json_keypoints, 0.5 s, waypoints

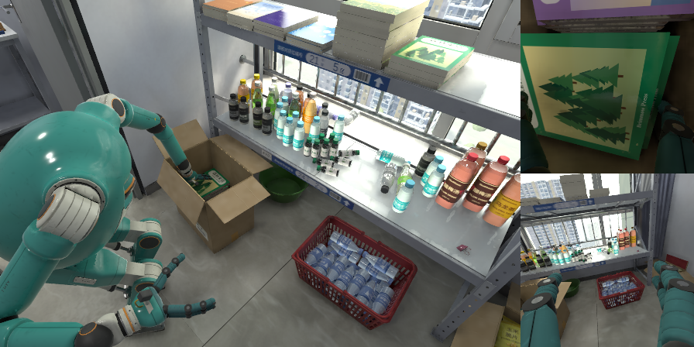R 331 -386 794, 91 41 -7, 40 -91 -9, 126, tips 0 -75 146, 12 74 147, -12 74 147. L 336 522 217, 18 12 -98, -88 -43 -22, 126, tips 0 79 143, 12 -103 128, -12 -103 128. Base. Camera 400 -795 1511, 18 71 -68, 97 -24 0
{"right": {"points": [222.0, -435.2, 802.7, 301.5, -319.4, 800.3, 360.6, -452.4, 787.4], "thumb": [0.0, -74.9, 145.6], "index": [11.5, 73.7, 146.7], "middle": [-11.5, 73.7, 146.7]}, "left": {"points": [313.9, 508.2, 333.9, 271.8, 490.9, 201.0, 400.1, 553.3, 232.6], "thumb": [0.0, 79.0, 142.8], "index": [11.5, -103.3, 128.1], "middle": [-11.5, -103.2, 127.9]}, "base": [0.0, 0.0, 0.000]}

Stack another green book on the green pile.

{"right": {"points": [222.1, -435.1, 802.7, 301.6, -319.4, 800.3, 360.6, -452.4, 787.4]}, "left": {"points": [332.1, 517.3, 338.9, 298.9, 504.3, 203.0, 424.8, 565.4, 245.0], "thumb": [0.0, 72.2, 145.5], "index": [11.5, -103.1, 128.4], "middle": [-11.5, -103.3, 127.8]}, "base": [0.1, 0.1, 0.000]}
